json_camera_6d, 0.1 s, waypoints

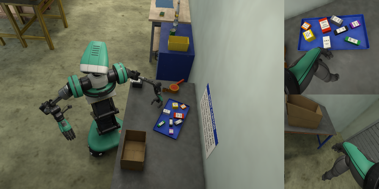R -557 293 1540, -3 65 76, 65 59 -47, 96, tips 15 -10 123, 21 104 124, 4 104 126, -12 105 122, -28 103 103. L 131 107 1974, -52 75 41, -85 -39 -36, 64, tips 15 -7 124, 23 -86 125, 6 -87 125, -10 -40 66, -21 -39 60. Base. Camera 2457, 3 -65 -76
{"right": {"position": [-0.557, 0.293, 1.540], "rotation": [0.757, -0.482, 0.441, 0.652, 0.591, -0.475], "gripper": 0.096, "thumb": [0.015, -0.010, 0.123], "index": [0.021, 0.104, 0.124], "middle": [0.004, 0.104, 0.126], "ring": [-0.012, 0.105, 0.122], "little": [-0.028, 0.103, 0.103]}, "left": {"position": [0.131, 0.107, 1.974], "rotation": [0.110, 0.531, -0.840, -0.846, -0.394, -0.360], "gripper": 0.064, "thumb": [0.015, -0.007, 0.124], "index": [0.023, -0.086, 0.125], "middle": [0.006, -0.087, 0.125], "ring": [-0.010, -0.040, 0.066], "little": [-0.021, -0.039, 0.060]}, "base": [0.000, 0.000, 0.000]}

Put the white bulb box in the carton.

{"right": {"position": [-0.557, 0.294, 1.540], "rotation": [0.756, -0.486, 0.438, 0.654, 0.590, -0.474], "gripper": 0.095, "thumb": [0.015, -0.010, 0.123], "index": [0.021, 0.104, 0.125], "middle": [0.004, 0.104, 0.125], "ring": [-0.012, 0.105, 0.122], "little": [-0.028, 0.103, 0.103]}, "left": {"position": [0.133, 0.107, 1.974], "rotation": [0.078, 0.528, -0.846, -0.849, -0.409, -0.333], "gripper": 0.061, "thumb": [0.015, -0.014, 0.124], "index": [0.023, -0.083, 0.125], "middle": [0.006, -0.084, 0.125], "ring": [-0.010, -0.040, 0.066], "little": [-0.021, -0.039, 0.059]}, "base": [0.000, 0.000, 0.000]}
